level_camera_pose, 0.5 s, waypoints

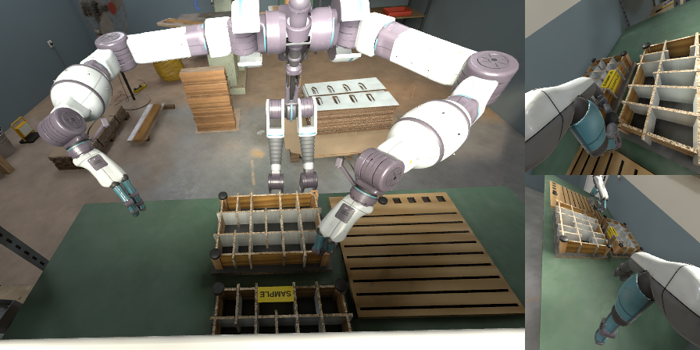R -457 585 511, 0 100 0, 75 0 -66, 119, tips 21 -14 152, 30 130 154, 6 130 155. L 150 651 364, 0 100 1, 70 -1 71, 12, tips 24 -36 133, 26 -82 135, 8 -55 79. Base. Camera 772, -4 71 70, 100 6 0
R386646378500600500575500434119t500500500i500500500m500500500 L537663341500600501570499571012t500500500i500500500m500500500 B500500500

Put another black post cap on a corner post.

L536667340500600500570500571000t502487494i503512494
